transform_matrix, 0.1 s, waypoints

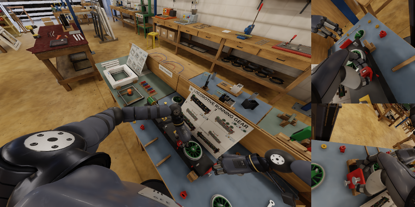R 345 -213 180, 1 0 -100, -36 93 0, 42, tips 14 18 125, 24 75 125, 6 75 125, -10 40 66, -22 39 60. L 411 15 139, 0 0 -100, 50 87 0, 24, tips 14 -27 125, 24 -66 125, 6 -66 125, -10 -43 56, -22 -42 51. Base. Camera 120 35 771, 60 30 -74, 45 -89 0
right matrix: -0.932 -0.362 0.006 0.345 -0.362 0.932 -0.002 -0.213 -0.005 -0.004 -1.000 0.180; gripper: 0.042; thumb: 0.014 0.018 0.125; index: 0.024 0.075 0.125; middle: 0.006 0.075 0.125; ring: -0.010 0.040 0.066; little: -0.022 0.039 0.060
left matrix: -0.867 0.499 0.003 0.411 0.499 0.867 -0.003 0.015 -0.004 -0.001 -1.000 0.139; gripper: 0.024; thumb: 0.014 -0.027 0.125; index: 0.024 -0.066 0.125; middle: 0.006 -0.066 0.125; ring: -0.010 -0.043 0.056; little: -0.022 -0.042 0.051
base: 0.000 0.000 0.000

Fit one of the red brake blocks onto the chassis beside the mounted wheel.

right matrix: -0.605 -0.796 0.005 0.305 -0.796 0.605 0.003 -0.243 -0.006 -0.003 -1.000 0.147; thumb: 0.015 0.018 0.125; little: -0.021 0.039 0.060
left matrix: -0.862 0.507 -0.001 0.411 0.507 0.862 -0.007 0.017 -0.002 -0.007 -1.000 0.152; gripper: 0.026; thumb: 0.014 -0.026 0.124; index: 0.024 -0.067 0.125; middle: 0.006 -0.068 0.125; ring: -0.010 -0.044 0.055; little: -0.021 -0.041 0.052
base: 0.001 0.000 0.000
